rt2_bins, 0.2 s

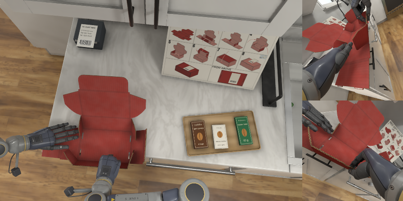R 423 -27 962, 12 0 -99, 99 -1 12, 0, tips 14 35 124, 18 48 124, 5 49 125, -10 43 56, -22 42 51. L 488 203 910, 12 -24 -96, -41 87 -27, 29, tips 55 -104 74, 27 -144 97, 4 -153 102, -18 -145 97, -39 -121 88. Base. Camera 381 -195 1990, 30 3 -95, 11 -99 1

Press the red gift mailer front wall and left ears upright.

0 128 128 128 128 128 128 255 128 128 128 128 128 128 128 128 128 128 128 128 128 128 128 114 140 131 128 128 134 176 128 128 128 128 128 128 128 128 128 128 128 128 127 127 126 128 128 128
